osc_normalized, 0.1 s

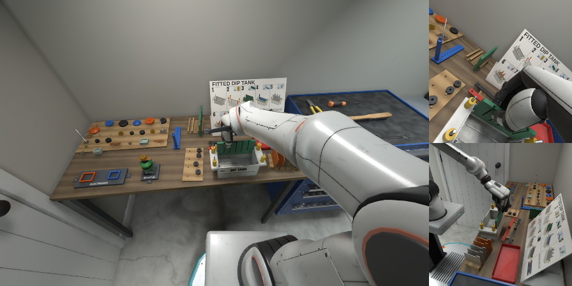R 527 99 143, 3 -2 -100, 99 10 3, 5, tips 22 54 176, 34 79 178, 10 79 178, -15 61 80, -31 59 72. Base. Camera 19 157 710, 66 0 -75, 1 -100 0

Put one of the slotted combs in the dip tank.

[0.002, 0.001, -0.051, 0.000, 0.000, 0.000, 1.00, 0.000, 0.000, 0.000, 0.000, 0.000, 0.000, 0.000, 0.000, 0.000, 0.000, 0.000, 0.000, 0.000, 0.000, 0.000, 0.000, 0.000, 0.000]
